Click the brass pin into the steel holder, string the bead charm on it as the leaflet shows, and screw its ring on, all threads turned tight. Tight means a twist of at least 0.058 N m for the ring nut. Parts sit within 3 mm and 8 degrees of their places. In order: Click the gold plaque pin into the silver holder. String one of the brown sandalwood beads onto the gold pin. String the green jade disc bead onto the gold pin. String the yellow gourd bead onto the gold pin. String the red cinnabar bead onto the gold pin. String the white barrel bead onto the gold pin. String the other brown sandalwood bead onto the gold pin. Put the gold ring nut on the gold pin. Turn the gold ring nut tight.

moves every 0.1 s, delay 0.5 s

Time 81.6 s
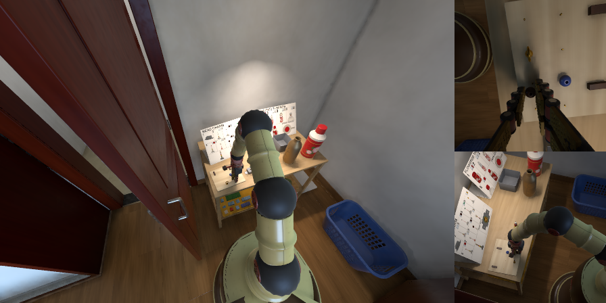C548 R516737401500600500467500594017e525577347

R528459520
R528460519
R529461520
R529466520
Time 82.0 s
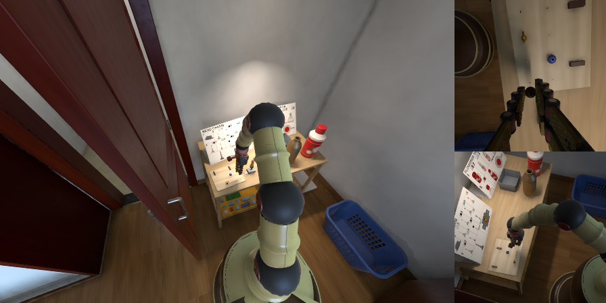C548 R525719408500600500467500594017e532568342

R528480520
R527494519
R521503514
R513503509
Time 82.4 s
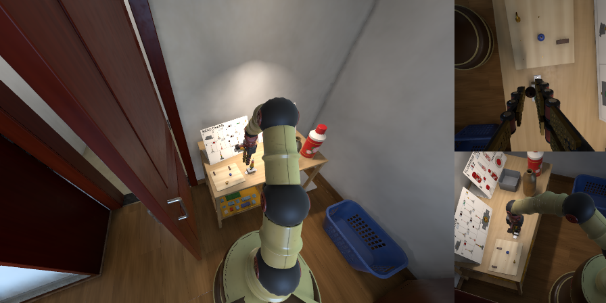C548 R538703417500600500467500594017e538563338

R506501503
hold
hold
hold
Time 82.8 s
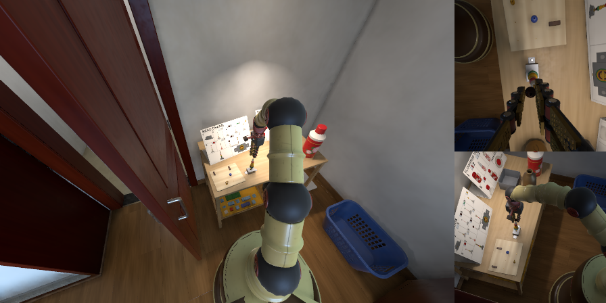C548 R548699425500600499467500594017e543566341

hold
R498499499
R496500498
R494501497
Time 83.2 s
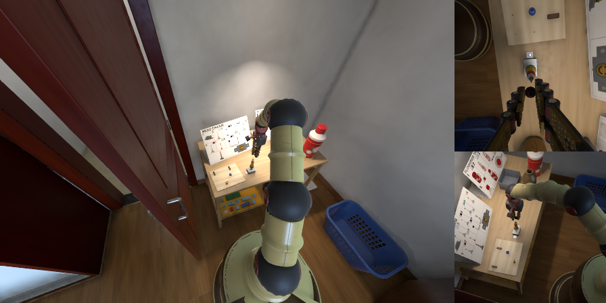C548 R550699426500600500467500594017e544567342

R494501497
R495501498
R496501498
R497502498
